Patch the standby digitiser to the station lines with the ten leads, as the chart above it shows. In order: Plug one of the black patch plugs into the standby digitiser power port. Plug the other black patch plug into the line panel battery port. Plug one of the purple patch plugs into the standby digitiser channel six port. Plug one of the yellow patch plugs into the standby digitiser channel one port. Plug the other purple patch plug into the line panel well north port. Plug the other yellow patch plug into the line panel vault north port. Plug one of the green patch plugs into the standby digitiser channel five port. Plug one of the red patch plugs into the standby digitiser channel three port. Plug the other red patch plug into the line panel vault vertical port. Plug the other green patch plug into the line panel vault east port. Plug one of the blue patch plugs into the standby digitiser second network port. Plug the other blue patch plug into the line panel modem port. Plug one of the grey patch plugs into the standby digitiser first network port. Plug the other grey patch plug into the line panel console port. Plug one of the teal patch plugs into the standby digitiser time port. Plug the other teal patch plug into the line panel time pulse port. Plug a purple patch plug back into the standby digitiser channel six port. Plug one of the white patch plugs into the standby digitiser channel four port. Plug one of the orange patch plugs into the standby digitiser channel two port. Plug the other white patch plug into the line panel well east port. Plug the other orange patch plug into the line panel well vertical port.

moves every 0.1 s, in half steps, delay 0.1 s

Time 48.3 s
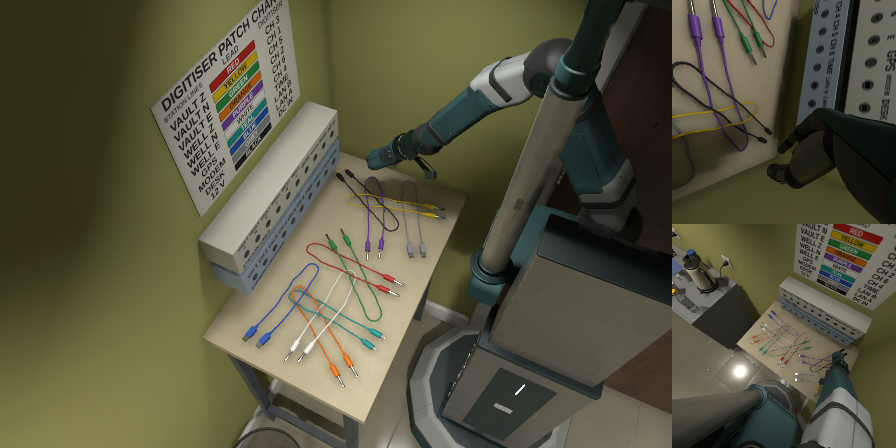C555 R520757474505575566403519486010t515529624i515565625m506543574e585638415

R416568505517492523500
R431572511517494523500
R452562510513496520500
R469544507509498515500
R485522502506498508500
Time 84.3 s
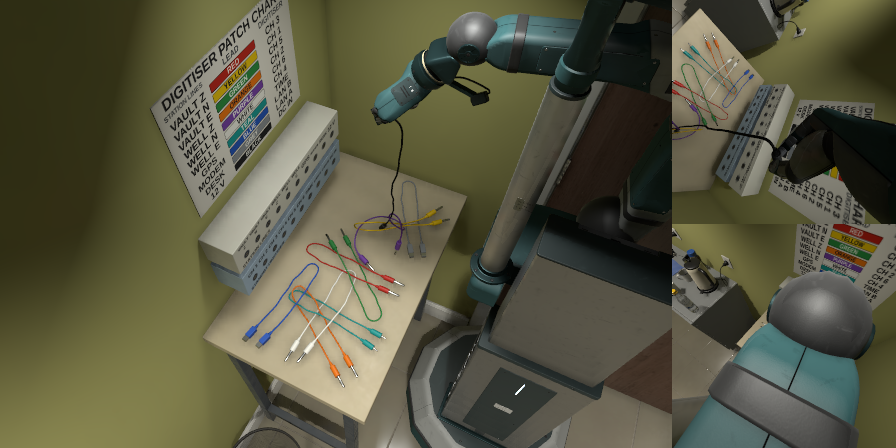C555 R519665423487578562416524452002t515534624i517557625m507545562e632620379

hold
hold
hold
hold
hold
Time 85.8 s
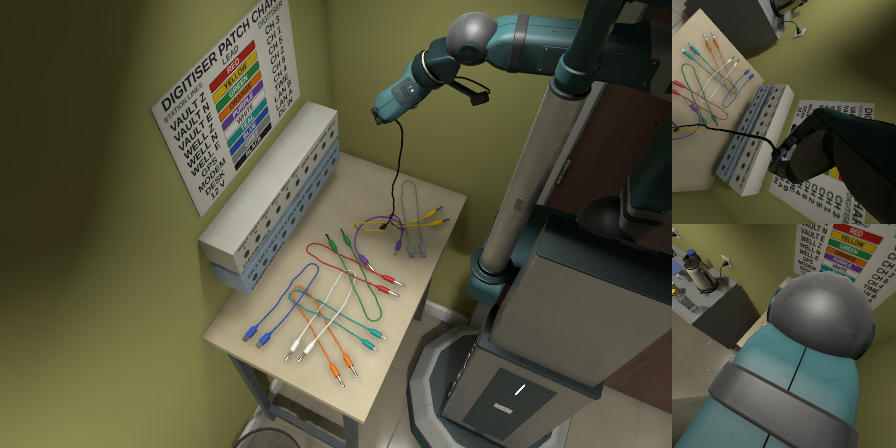C555 R519665423487578562416524452002t515534624i517557625m507545562e632620379

hold
hold
hold
hold
hold
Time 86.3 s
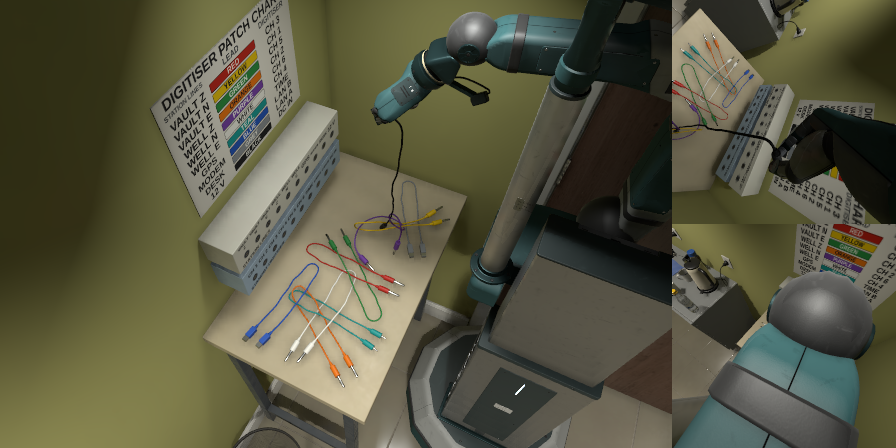C555 R519665423487578562416524452002t515534624i517557625m507545562e632620379

Rt503514495i502487495
hold
hold
hold
hold
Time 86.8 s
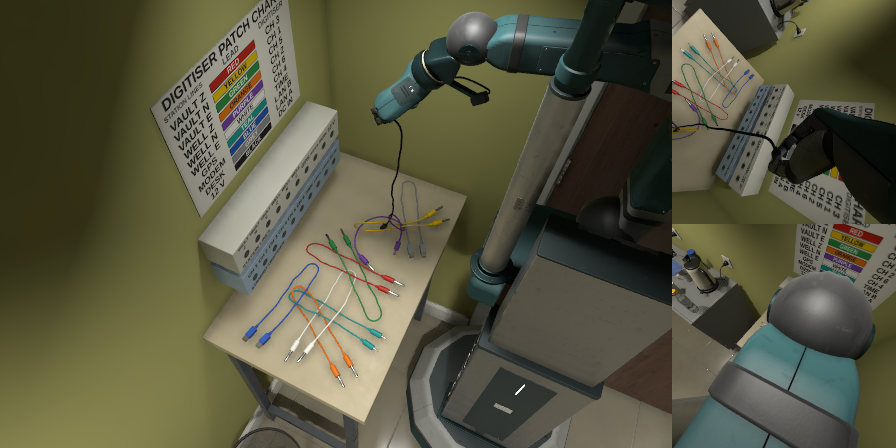C555 R519665423487578562416524452002t517534624i517558625m507545562e632620379

hold
hold
hold
hold
hold
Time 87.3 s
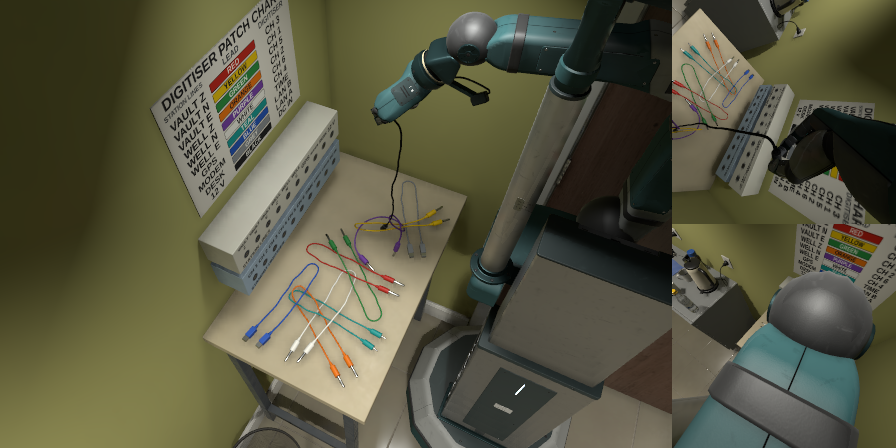C555 R519665423487578562416524452002t517535624i517558625m507545562e632620379

hold
hold
hold
hold
hold
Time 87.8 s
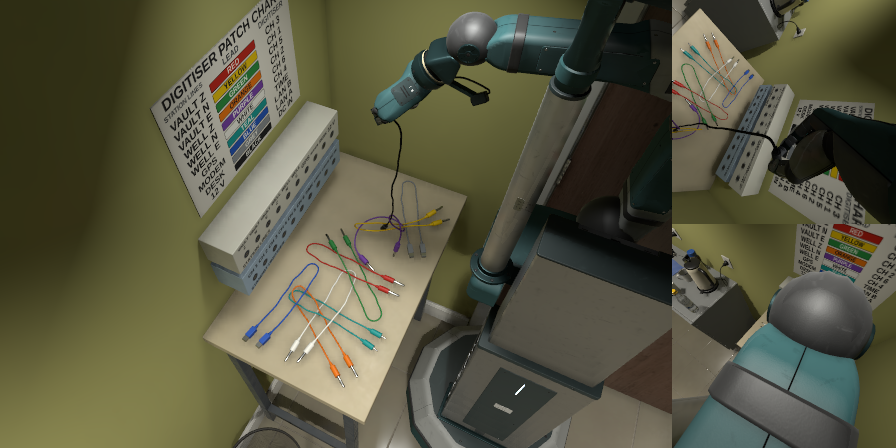C555 R519665423487578562416524452002t517535624i517558625m507545562e632620379

hold
hold
hold
hold
hold
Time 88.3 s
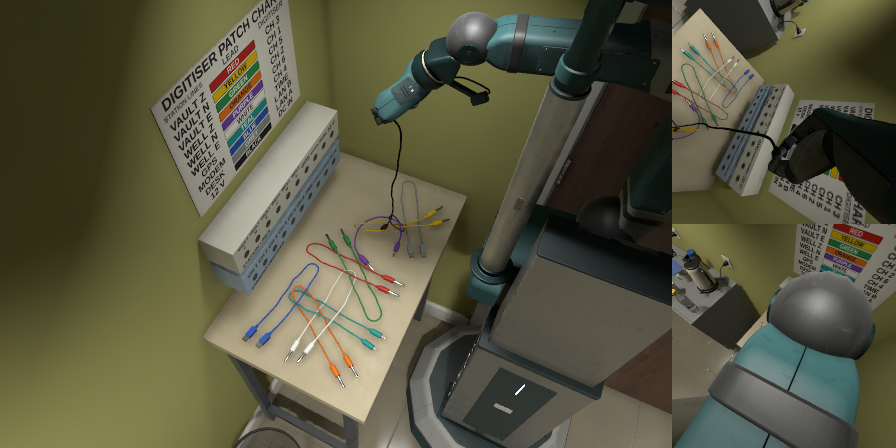C555 R519665423487578562416524452002t517535624i517558625m507545562e632620379

hold
hold
hold
Rt500513496
hold
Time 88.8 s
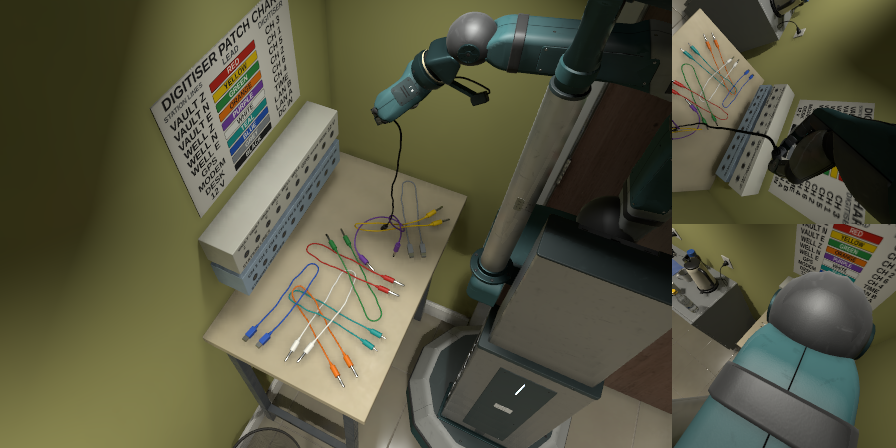C555 R519665423487578562416524452002t517535624i517558625m507545562e632620379

hold
hold
hold
hold
hold
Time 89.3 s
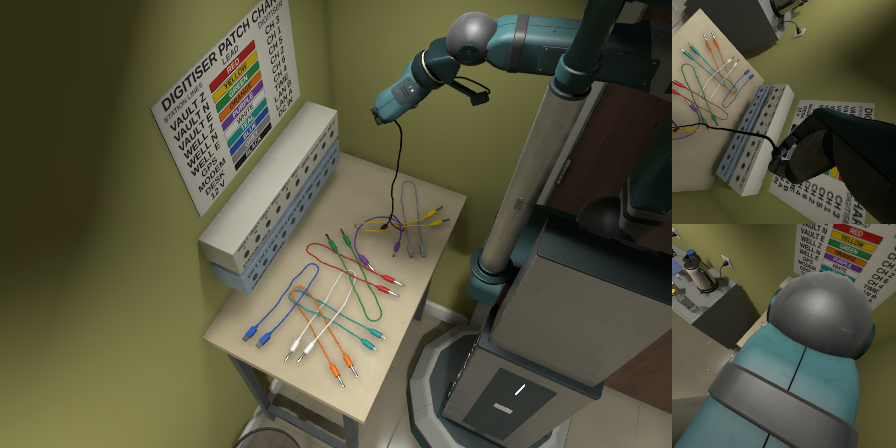C555 R519665423487578562416524452002t516534624i517558625m507545562e632620379

hold
R500488500
R497474503
R495460505
R492448506499502498500
